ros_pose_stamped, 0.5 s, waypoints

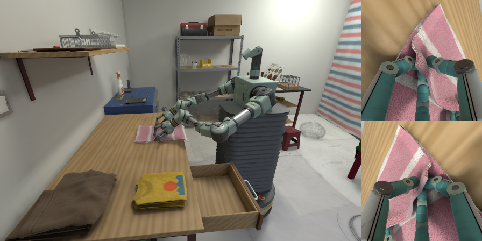R 713 -67 802, 76 11 -64, -63 -9 -77, 5, tips 0 -13 146, 8 5 145, -7 5 145. L 718 109 803, 76 -10 -64, 64 -9 76, 1, tips 0 16 144, 5 -1 142, -4 0 140. Base. Camera 648 1193 1379, -8 -92 -39, -100 10 -1
right_pose: {position: {x: 0.7133, y: -0.0670, z: 0.8023}, orientation: {x: -0.686, y: 0.592, z: -0.277, w: 0.321}}
right_gripper: {position: 0.0046}
right_thumb: {thumb_x: 0.0000, thumb_y: -0.0131, thumb_z: 0.1457}
right_index: {index_x: 0.0081, index_y: 0.0048, index_z: 0.1446}
right_middle: {middle_x: -0.0069, middle_y: 0.0048, middle_z: 0.1450}
left_pose: {position: {x: 0.7185, y: 0.1087, z: 0.8028}, orientation: {x: 0.683, y: 0.596, z: 0.278, w: 0.317}}
left_gripper: {position: 0.0011}
left_thumb: {thumb_x: 0.0000, thumb_y: 0.0157, thumb_z: 0.1440}
left_index: {index_x: 0.0053, index_y: -0.0013, index_z: 0.1422}
left_middle: {middle_x: -0.0044, middle_y: 0.0000, middle_z: 0.1404}
base: {forward: 0.0000, left: 0.0000, turn_left: 0.000}

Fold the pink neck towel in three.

right_pose: {position: {x: 0.7142, y: -0.0668, z: 0.8062}, orientation: {x: -0.686, y: 0.592, z: -0.277, w: 0.321}}
right_gripper: {position: 0.0279}
right_thumb: {thumb_x: 0.0000, thumb_y: -0.0219, thumb_z: 0.1465}
right_index: {index_x: 0.0191, index_y: 0.0112, index_z: 0.1467}
right_middle: {middle_x: -0.0184, middle_y: 0.0106, middle_z: 0.1468}
left_pose: {position: {x: 0.7204, y: 0.1083, z: 0.8065}, orientation: {x: 0.683, y: 0.597, z: 0.278, w: 0.317}}
left_gripper: {position: 0.0243}
left_thumb: {thumb_x: 0.0000, thumb_y: 0.0210, thumb_z: 0.1463}
left_index: {index_x: 0.0179, index_y: -0.0106, index_z: 0.1461}
left_middle: {middle_x: -0.0182, middle_y: -0.0106, middle_z: 0.1466}
